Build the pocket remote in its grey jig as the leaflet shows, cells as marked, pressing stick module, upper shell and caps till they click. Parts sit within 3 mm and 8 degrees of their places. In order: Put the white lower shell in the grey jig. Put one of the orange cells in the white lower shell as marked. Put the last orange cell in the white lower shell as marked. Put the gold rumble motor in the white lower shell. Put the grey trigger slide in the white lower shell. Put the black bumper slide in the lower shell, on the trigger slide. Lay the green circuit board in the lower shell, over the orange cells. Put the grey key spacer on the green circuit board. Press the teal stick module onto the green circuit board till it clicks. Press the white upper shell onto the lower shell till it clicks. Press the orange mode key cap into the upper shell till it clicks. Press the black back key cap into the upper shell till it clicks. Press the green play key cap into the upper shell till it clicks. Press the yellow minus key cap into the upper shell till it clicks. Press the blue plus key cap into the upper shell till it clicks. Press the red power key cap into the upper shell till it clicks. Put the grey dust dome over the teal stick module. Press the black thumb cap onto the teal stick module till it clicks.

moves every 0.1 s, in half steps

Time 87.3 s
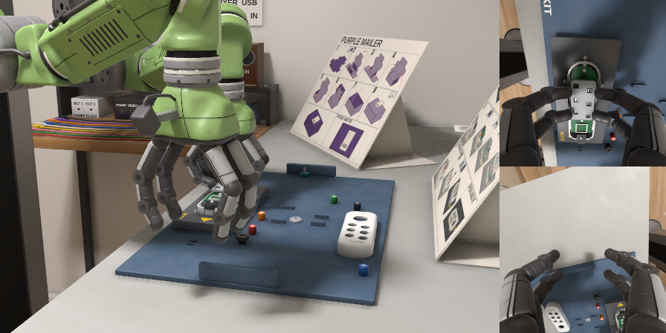C515 R482557408500600500412500548067t518458647i518541647m482542646r482459647e419514448 L488573492500600500597500475028t518522630i518478630m482478630r482521630e435527546

L498490501
L496490502
L496494502
hold
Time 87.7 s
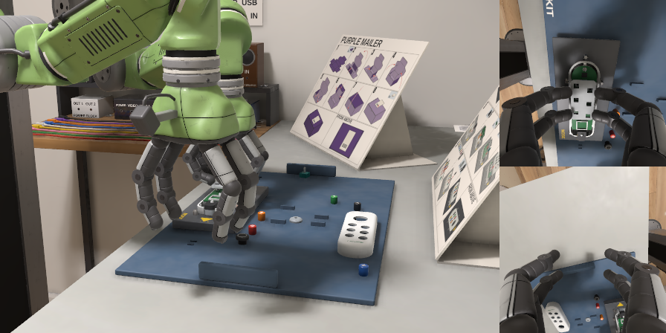C515 R482557408500600500412500548067t518458647i518541647m482542646r482459647e419514448 L487571492500600500597500475028t518522630i518478630m482478630r482521630e435526546

hold
hold
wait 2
L500502500
L500506500
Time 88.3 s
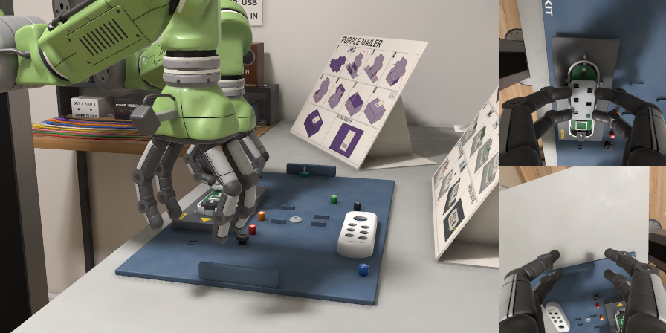C515 R482557408500600500412500548067t518458647i518541647m482542646r482459647e419514448 L488572492500600500597500475028t518522630i518478630m482478630r482521630e436527546

L500508500498500501500
L498510501
L498508501
L498506501
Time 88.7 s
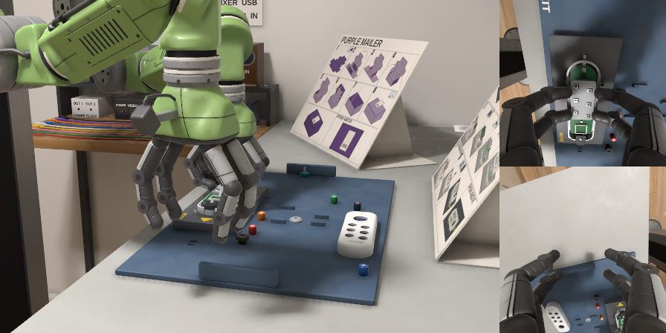C515 R482557408500600500412500548067t518458647i518541647m482542646r482459647e419514448 L488574492500600500597500475028t518522630i518478630m482478630r482521630e435528546

hold
hold
hold
Lt500497499m500508496r500492497
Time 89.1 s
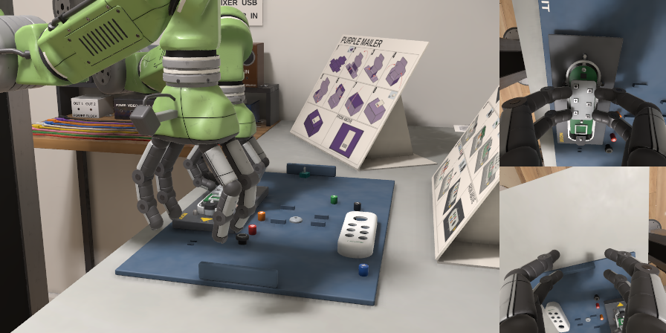C515 R482557408500600500412500548067t518458647i518541647m482542646r482459647e419514448 L488574492500600500597500475028t518522630i518478630m482478630r482521630e435528546

L499500503t500499500i500504499m500504499r500496499
L499498503t500501500i500500501m500500501r500500501
Li500499500m500499500r500501500
L498496501t500502500i500498500m500498500r500502500
L498488501
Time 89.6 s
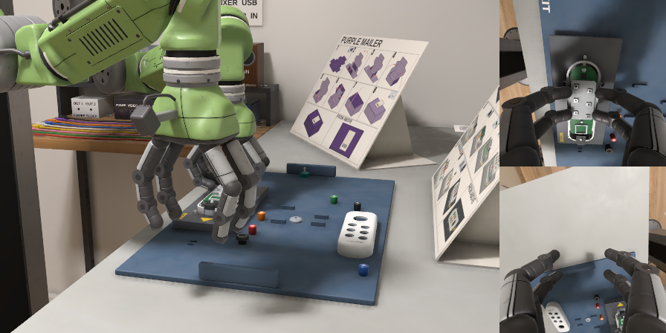C515 R482557408500600500412500548067t518458647i518541647m482542646r482459647e419514448 L488574492499600500597500475030t518524630i518478630m482477631r482522630e435528546

L502480504r500502500
L512476516i500499500
L525476535
L545480559t500500501i500499500
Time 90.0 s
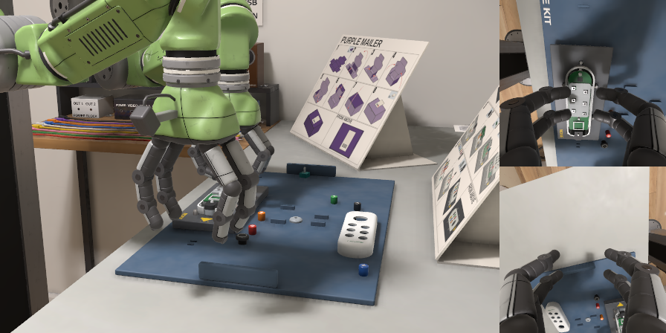C515 R482557408500600500412500548067t518458647i518541647m482542646r482459647e419514448 L491569495500600499597500475032t518525630i518476630m482476631r482524631e436525546

L562486577502502499500
L568494585
L570502589502502499500
L570506589
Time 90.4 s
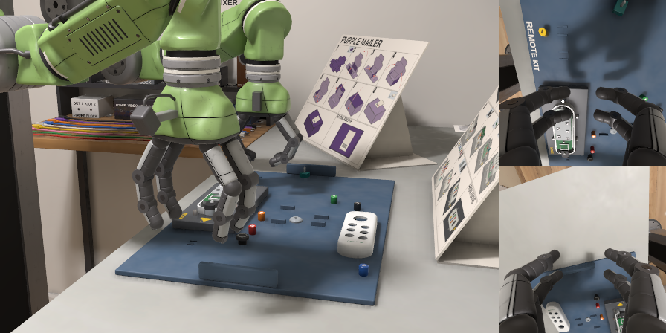C515 R482557408500600500412500548067t518458647i518541647m482542646r482459647e419514448 L505568513499600500596501473033t518525631i518476630m482476631r482524631e439523548

L569508587501502497500
L565512582501504497500
L558516572
L542516553
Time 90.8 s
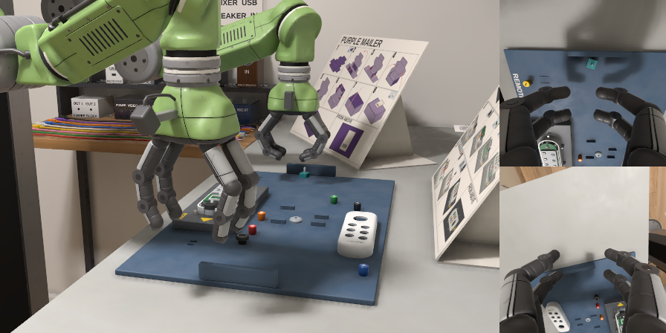C515 R482557408500600500412500548067t518458647i518541647m482542646r482459647e419514448 L519571530499600499596501472033t518525631i518476630m482476631r482524631e446523550

L528512536
L513510518
L503506507
L501502502
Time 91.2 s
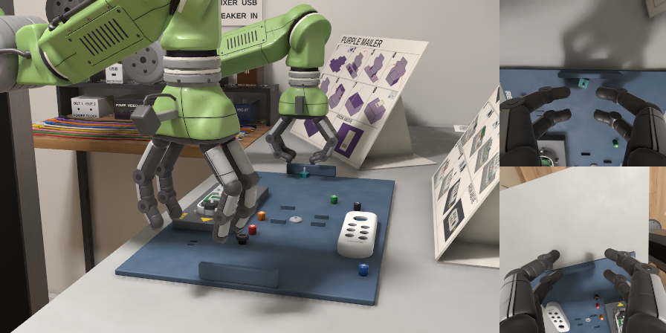C515 R482557408500600500412500548067t518458647i518541647m482542646r482459647e419514448 L523573535500600500596500472033t518525631i518476630m482476631r482524631e449523551

hold
L498500501
hold
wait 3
L498504501t500495500i500505500m500505500r500495500
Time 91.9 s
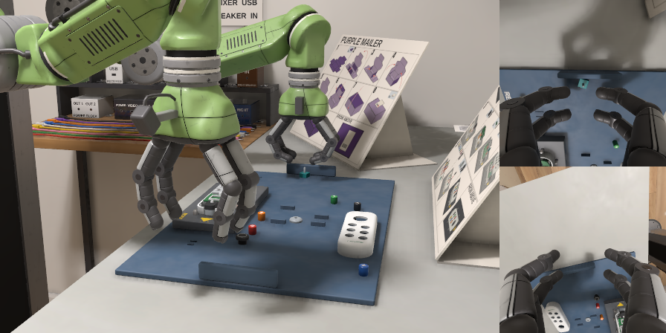C515 R482557408500600500412500548067t518458647i518541647m482542646r482459647e419514448 L523573535500600500596500472033t518525631i518476630m482476631r482524631e449524551

L497508499
L499510498t500495500i500505500m500505500r500495500
L500510500i500505500m500505500r500495500
L498512501t500498500i500505500m500505500r500495500
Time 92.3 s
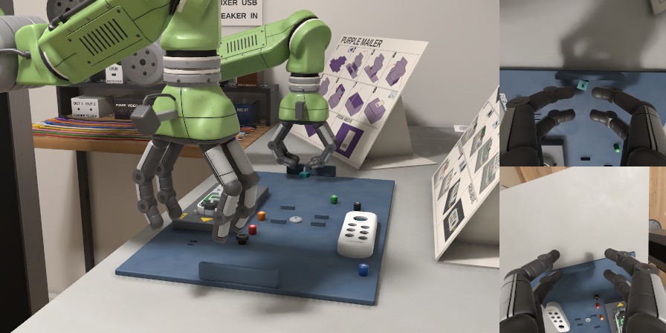C515 R482557408500600500412500548067t518458647i518541647m482542646r482459647e419514448 L523575535500600500596500472021t518519631i518481630m482482631r482518631e449524551

L496512502t500498500
L498510501t500497500
L498510501t500499499i500503499m500503499r500497499
Lt500495497i500509496m500509496r500491496
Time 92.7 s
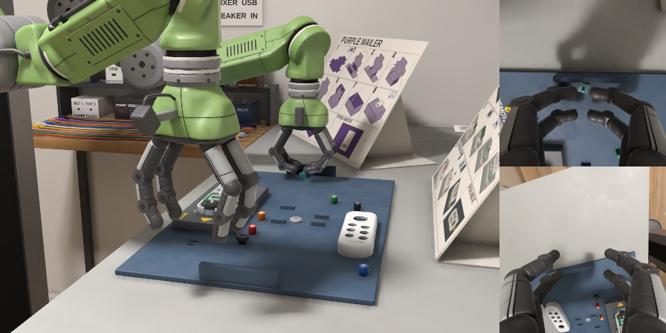C515 R482557408500600500412500548067t518458647i518541647m482542646r482459647e419514448 L523578535500600500596500472014t518516630i518486630m482487630r482514630e448526551

Lt500499499i500501499m500501499r500498499
L498500501t500499501i500498501m500497501r500503501
L498502501
L498502501
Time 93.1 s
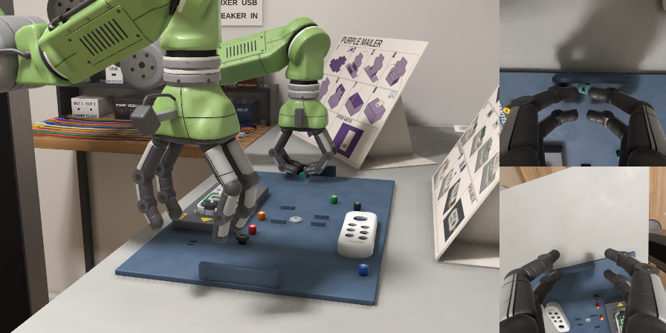C515 R482557408500600500412500548067t518458647i518541647m482542646r482459647e419514448 L523579535500600500596500472012t518514630i518486630m482486630r482514630e448526551

hold
hold
L498500501t500497500i500502500m500502500r500498500
L498502501t500495500i500504500m500504500r500496500
Lt500495500m500505500r500496500
